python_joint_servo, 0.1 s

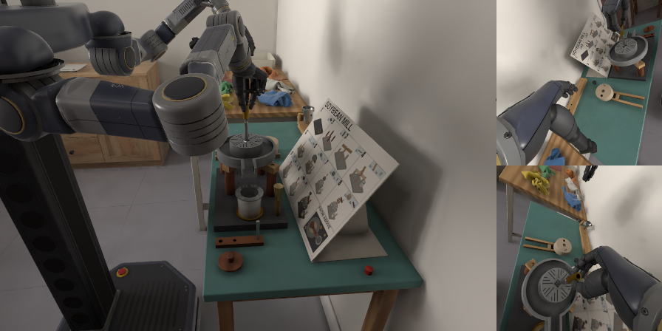R joints 17 94 -74 92 84 -70 15, 463 74 1025, 3 0 -100, 49 87 1, 10, tips 15 34 124, 24 60 125, 6 58 124, -10 42 56, -22 42 51. L joints 78 90 -50 72 104 -101 -40, 441 447 1099, 0 0 -100, -75 66 0, 96, tips 15 17 120, 21 -110 121, 4 -111 123, -13 -111 119, -28 -108 99. Torso joints 516. Base. Camera 414 -720 1301, 6 86 -51, 100 -7 -1
right.servo_j([0.305, 1.636, -1.287, 1.607, 1.458, -1.218, 0.258])
right.gripper.move(0.010)
right.move_thumb(0.015, 0.034, 0.124)
right.move_index(0.024, 0.060, 0.125)
right.move_middle(0.006, 0.058, 0.124)
right.move_ring(-0.010, 0.042, 0.056)
right.move_little(-0.022, 0.042, 0.051)
left.servo_j([1.357, 1.565, -0.876, 1.256, 1.819, -1.765, -0.697])
left.gripper.move(0.096)
left.move_thumb(0.015, 0.017, 0.120)
left.move_index(0.021, -0.110, 0.121)
left.move_middle(0.004, -0.111, 0.123)
left.move_ring(-0.013, -0.111, 0.119)
left.move_little(-0.028, -0.108, 0.099)
torso.move(0.516)
base.move(0.000, 0.000, 0.000)

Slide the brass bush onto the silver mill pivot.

right.servo_j([0.306, 1.623, -1.296, 1.608, 1.447, -1.211, 0.257])
right.gripper.move(0.000)
right.move_thumb(0.016, 0.043, 0.121)
right.move_index(0.023, 0.054, 0.123)
right.move_middle(0.006, 0.055, 0.123)
right.move_ring(-0.011, 0.043, 0.056)
right.move_little(-0.021, 0.041, 0.052)
left.move_index(0.021, -0.111, 0.121)
left.move_middle(0.004, -0.110, 0.123)
left.move_ring(-0.012, -0.110, 0.120)
left.move_little(-0.028, -0.109, 0.099)
